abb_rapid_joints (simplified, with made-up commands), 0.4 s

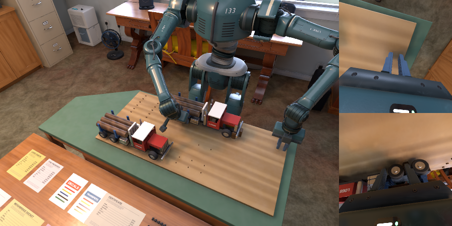R joints 73 1 -102 45 -71 93 42, 443 -24 54, -53 -1 -85, 2 -100 0, 50. L joints 86 75 -122 98 -97 55 -153, 373 434 24, 0 0 -100, -1 100 0, 16. Torso joints 501. Base. Camera 1116 342 845, -61 -39 -69, -49 87 -6
T_ROB_R: MoveAbsJ [73.5,0.7,-101.8,44.9,-71.1,93.5,42.0], v10, fine, tool0;
T_ROB_R: g_MoveTo 49.8;
T_ROB_L: MoveAbsJ [86.0,74.7,-122.4,98.3,-97.2,54.6,-153.2], v10, fine, tool0;
T_ROB_L: g_MoveTo 15.9;
Set_torso [501.2];
Set_base [0.0,0.0,0.0];

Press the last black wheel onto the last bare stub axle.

T_ROB_R: MoveAbsJ [81.5,5.5,-99.2,55.1,-69.8,95.9,48.1], v200, fine, tool0;
T_ROB_R: g_MoveTo 59.8;
T_ROB_L: MoveAbsJ [91.9,80.0,-118.5,106.5,-97.8,64.6,-150.9], v150, fine, tool0;
Set_base [0.1,0.0,0.0];
